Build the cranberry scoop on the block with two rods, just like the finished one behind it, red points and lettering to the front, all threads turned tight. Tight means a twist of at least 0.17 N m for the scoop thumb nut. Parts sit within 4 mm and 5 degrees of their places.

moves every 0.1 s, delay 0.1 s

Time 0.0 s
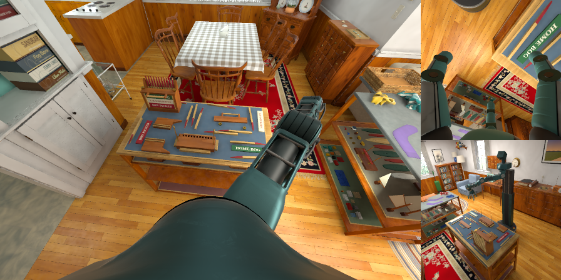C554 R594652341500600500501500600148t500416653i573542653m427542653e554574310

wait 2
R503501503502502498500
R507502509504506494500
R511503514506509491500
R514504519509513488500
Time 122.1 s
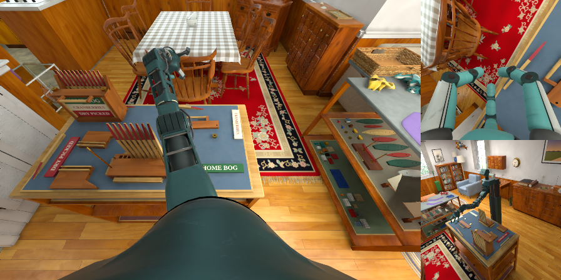C554 R457603429507583555490556418032t500475653i521512652m479512652e472587323

R500523500e501523500
R500522500e501523500
R500523499e501523500
R500520499e501521500
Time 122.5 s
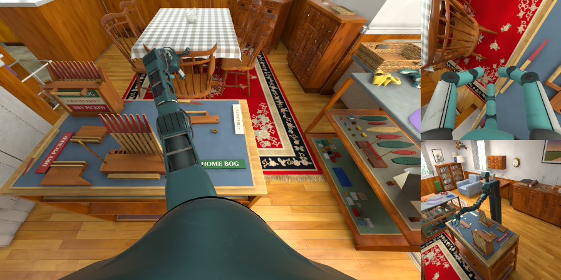C554 R457603429507583556490556418032t500475653i521512652m479512652e472587323

R500518500e500519500
R500519500e500520501
R500521500e501521500
R500520500e501520500
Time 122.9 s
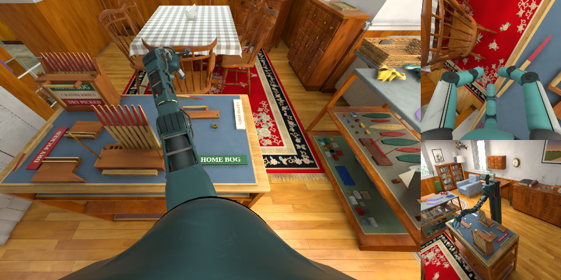C554 R457603428507583555490556418032t500475653i521512652m479512652e472587323

R500516500e500518501
R500512500e500515501
R500508500
hold
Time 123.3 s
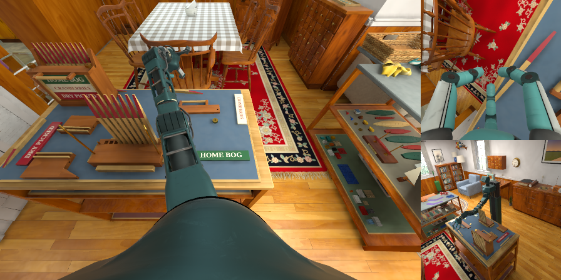C554 R457601428507583555490556418032t500475653i521512652m479512652e472585323

hold
hold
hold
R500512501500499500500
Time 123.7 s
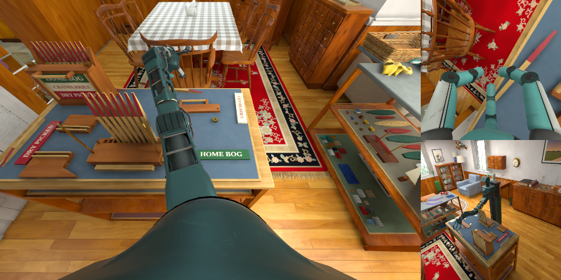C554 R457602428507583555490556418032t500475653i521512652m479512652e472585323

R500522501500499501500
R501522501
R500515501
R500508500
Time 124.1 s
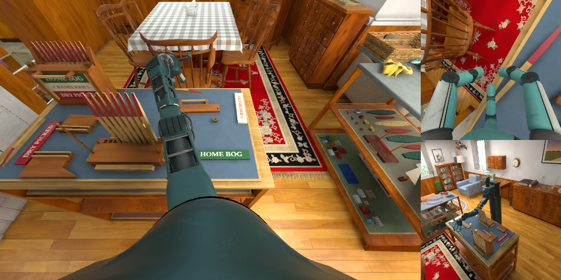C554 R457610429506583555491556417032t500475653i521512652m479512652e473589322

hold
hold
R500508500500500499500
R500515499
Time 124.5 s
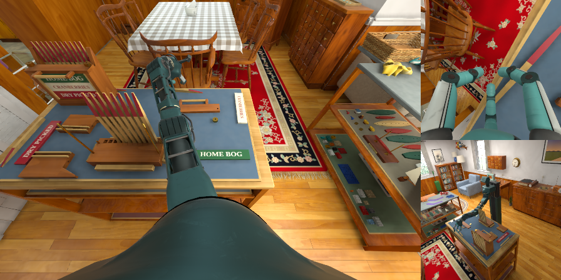C554 R457612429506583556491556418032t500475653i521512652m479512652e473590322

R499517499
R500513499
R500508498
R500504495
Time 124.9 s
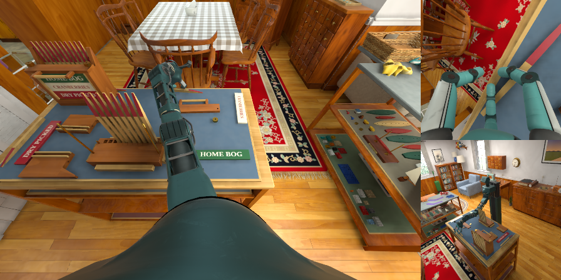C554 R457617428506583556491556418032t500475653i521512652m479512652e473593321

R499504490
R498504485
R498504483
R498504483i501501501
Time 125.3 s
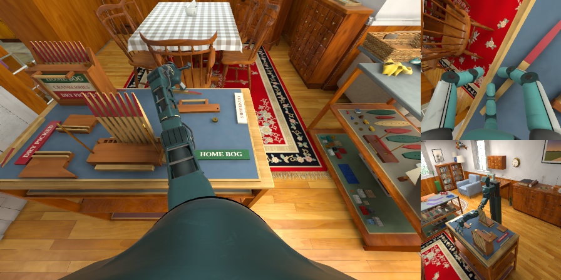C554 R456617423506583556491556418031t500475653i520512652m480512652e473600318

R499504488
R499504495
Rm498501501
Ri502501501
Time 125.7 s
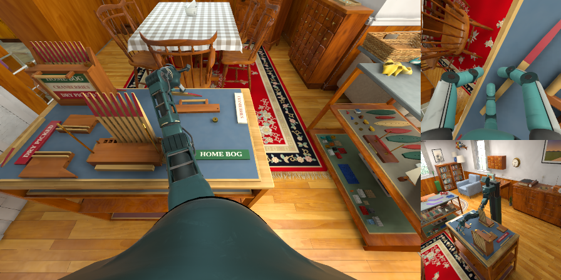C554 R456617421506583556491556418031t500475653i520512652m480512652e473603316

R499502499
R500496500
R501487500499500500500
R506477499495501501500
R514474497490501501500i500500499m500500499
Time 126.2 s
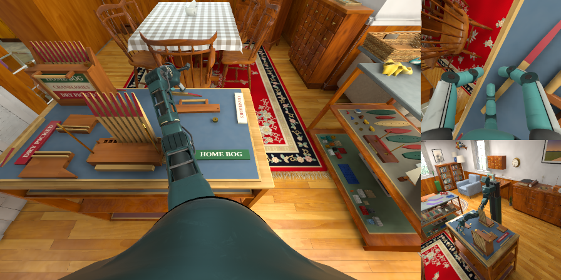C554 R457613420506584554491555417033t500475653i522513653m478513653e473599318

R524481494482501502500i499500499
R533489490475500503500
R536494486473499503500
R534498483475499504500
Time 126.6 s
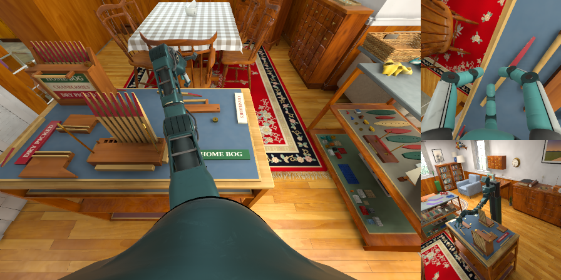C554 R468607416504596528489528405033t500475653i521512652m478512652e480581326

R524506486483499503500
R513514491491500501500
R505517496496500500500
R501513499498500500500
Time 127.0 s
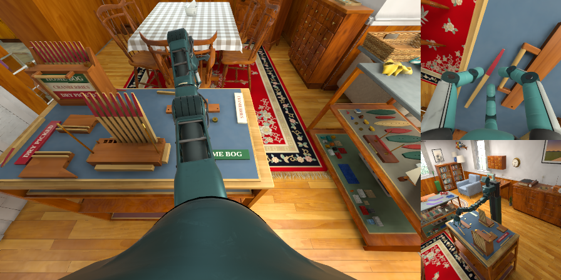C554 R477610410500600506489506401033t500475653i521512652m478512652e485576328

R500506500
hold
hold
R499507500
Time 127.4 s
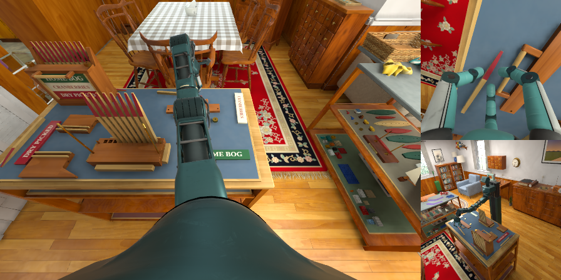C554 R477613410500600505489505401033t500475653i521512652m478512652e485576328

R499514499501501500500
R499517499
R500515500
R500509500
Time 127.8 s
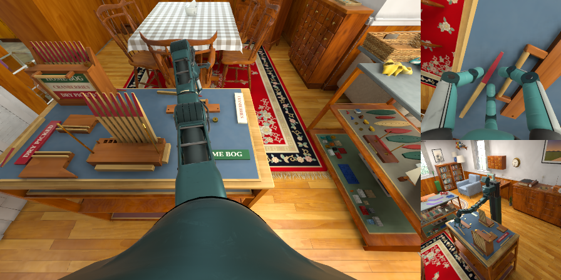C554 R476618410500600506488506401033t500475653i521512652m478512652e485582327

hold
Rt500503500i498499501m502499501
Rt500505500i497498501m503498501
Rt500505500i496498500m504498500
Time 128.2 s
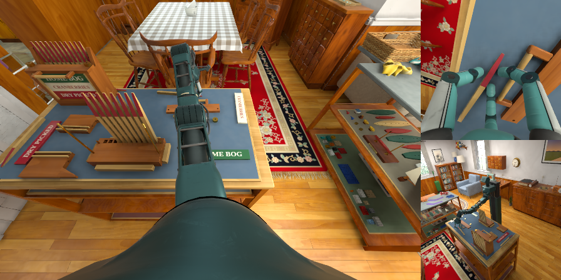C554 R477619410500600506488506401031t500477653i521512653m479512653e485582327

Rt500505500i495497500m505497500
Rt500505500i494497500m505497500
Rt500505500m505497500
Rt500506500i493496499m505497500
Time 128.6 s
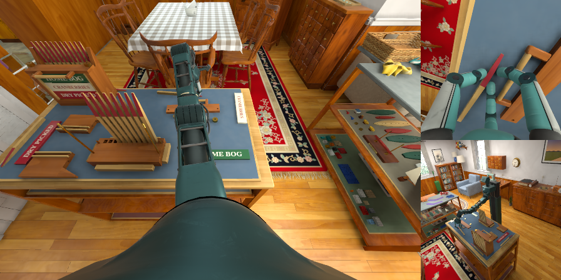C554 R477619410501600506488506401022t500483653i518511654m484509653e485582327

Rt500500499i493496498m506497499
Ri496498499m507496499
Rt500500499i499499499
Rm506496499
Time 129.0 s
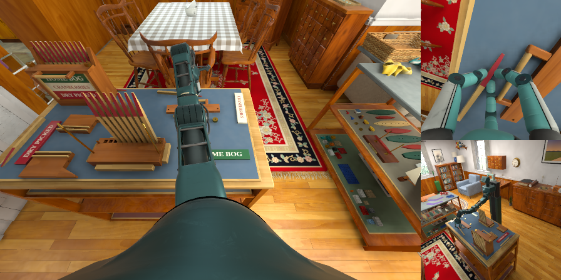C554 R476619410500600506489506401015t500482653i513508653m487507653e485582327

Rt500501500m506496499
Rt500503499i498499499m504498498
Rt500507497i494496497m507496495
Rt500510495i490494495m511494493
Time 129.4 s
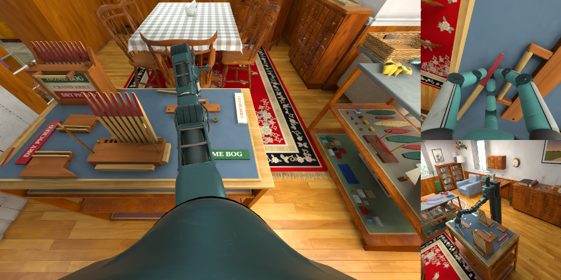C554 R476619410500600506489506401014t500482653i513507652m489506654e485582327

Rt500511495i490494495m512493493
Ri492495496m510494494
Ri494496497m509494495
Ri495497497m508494495
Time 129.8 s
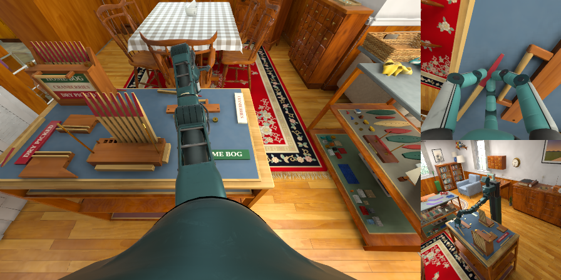C554 R476620410500600506488506401008t500482653i509505650m492505652e485582327

hold
Ri496496497m508494495
R501500500i496496497m507494495
R501494500i496496497m507494495
R500487501i496496498m507493496
R499482500i497496498m506493496
R499482499i497496498m506493496
